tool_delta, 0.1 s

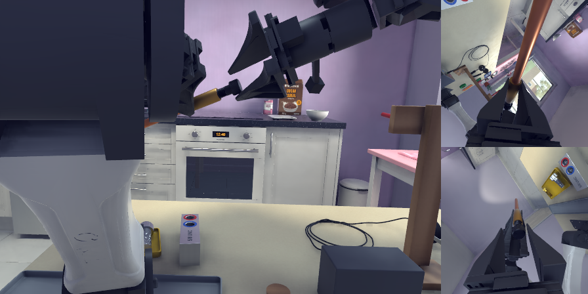R 30 -11 505, -89 38 23, 27 87 -41, 46. L -56 29 518, 66 41 63, -16 -75 64, 21. Camera 288, 1 19 98, 100 -3 0

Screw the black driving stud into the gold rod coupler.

R502508502497500458499 L500500500500500500490
